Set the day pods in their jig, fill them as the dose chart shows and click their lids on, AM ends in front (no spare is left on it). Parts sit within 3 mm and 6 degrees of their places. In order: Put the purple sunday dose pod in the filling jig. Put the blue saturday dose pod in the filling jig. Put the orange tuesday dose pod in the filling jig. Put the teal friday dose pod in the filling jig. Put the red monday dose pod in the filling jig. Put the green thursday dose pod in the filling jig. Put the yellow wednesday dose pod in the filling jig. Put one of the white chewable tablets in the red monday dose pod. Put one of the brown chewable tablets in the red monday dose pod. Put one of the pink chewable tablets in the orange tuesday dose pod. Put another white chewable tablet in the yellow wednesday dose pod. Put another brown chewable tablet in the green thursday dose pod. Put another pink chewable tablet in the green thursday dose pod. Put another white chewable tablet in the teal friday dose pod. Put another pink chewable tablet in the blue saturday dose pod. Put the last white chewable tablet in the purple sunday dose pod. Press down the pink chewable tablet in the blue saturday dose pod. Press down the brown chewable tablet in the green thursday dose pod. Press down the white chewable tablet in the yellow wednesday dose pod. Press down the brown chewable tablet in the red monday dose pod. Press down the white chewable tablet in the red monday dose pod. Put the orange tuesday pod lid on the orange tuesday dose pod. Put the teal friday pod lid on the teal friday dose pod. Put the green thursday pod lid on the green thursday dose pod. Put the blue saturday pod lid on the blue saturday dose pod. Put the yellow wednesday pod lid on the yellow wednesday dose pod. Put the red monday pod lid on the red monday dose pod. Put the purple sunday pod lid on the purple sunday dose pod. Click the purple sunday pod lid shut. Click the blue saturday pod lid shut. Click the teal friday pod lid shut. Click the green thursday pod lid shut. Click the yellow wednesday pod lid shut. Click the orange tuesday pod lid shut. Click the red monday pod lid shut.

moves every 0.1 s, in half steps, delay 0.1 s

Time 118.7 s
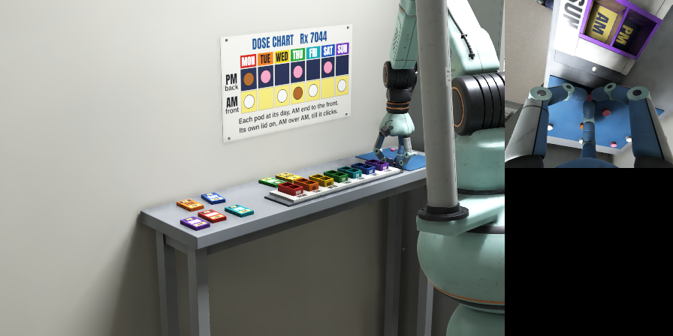C516 R596639739500600500451500587009t500488633i511507633m489507633e600512682

Rt500503497i496497496m505497496
Rt500503498
R500496500t500503498i495498497
R500488500t500504498i495497497m505497497
R496474500i494497497
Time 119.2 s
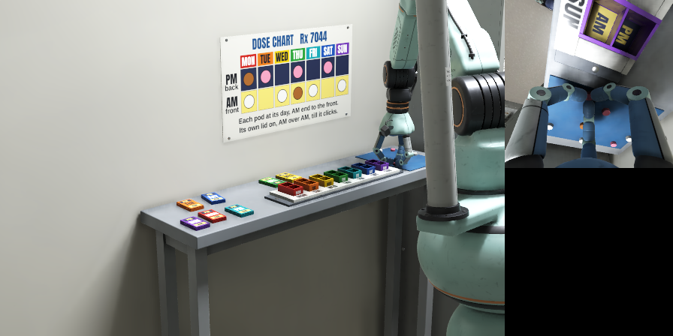C516 R596639739500600500451500587009t500488632i511506632m489506632e600511681

R492462501t500505497i493496496m506496496
R476464504
R453476509
R431490509
R413498506
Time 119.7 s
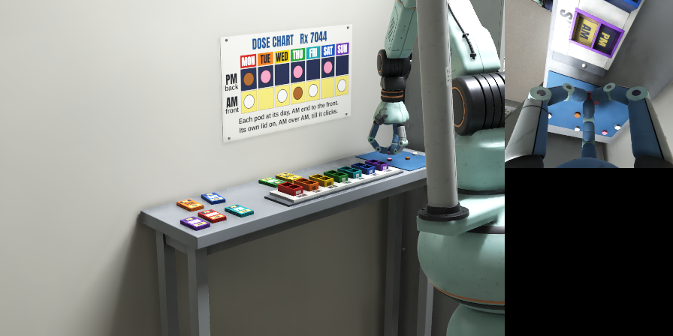C516 R589631741500600500451500587008t500488632i510506632m489506632e596509678

R402500497
R403500482
R406500466
R419500455
R425500445
